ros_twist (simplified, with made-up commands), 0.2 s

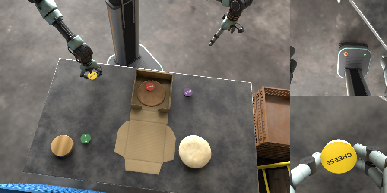R 175 -427 45, 0 0 -100, 26 97 0, 46, tips 0 -33 146, 12 30 147, -12 30 146. L 492 221 240, 0 0 -100, 0 -100 0, 126, tips 0 75 145, 12 -74 147, -12 -74 147. Base. Camera 806 -569 1172, -28 25 -93, 61 79 3

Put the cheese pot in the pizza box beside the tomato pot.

right_twist: {linear: {x: 0.067, y: 0.047, z: 0.166}, angular: {x: 0.00, y: 0.02, z: 0.00}}
right_gripper: {position: 0.031}
right_thumb: {thumb_x: 0.000, thumb_y: 0.000, thumb_z: 0.000}
right_index: {index_x: 0.000, index_y: 0.000, index_z: 0.000}
right_middle: {middle_x: 0.000, middle_y: 0.000, middle_z: 0.000}
left_twist: {linear: {x: 0.000, y: 0.000, z: 0.000}, angular: {x: 0.00, y: 0.00, z: 0.00}}
left_gripper: {position: 0.126}
left_thumb: {thumb_x: 0.000, thumb_y: 0.000, thumb_z: 0.000}
left_index: {index_x: 0.000, index_y: 0.000, index_z: 0.000}
left_middle: {middle_x: 0.000, middle_y: 0.000, middle_z: 0.000}
cmd_vel: {linear: {x: 0.000, y: 0.000}, angular: {z: 0.00}}
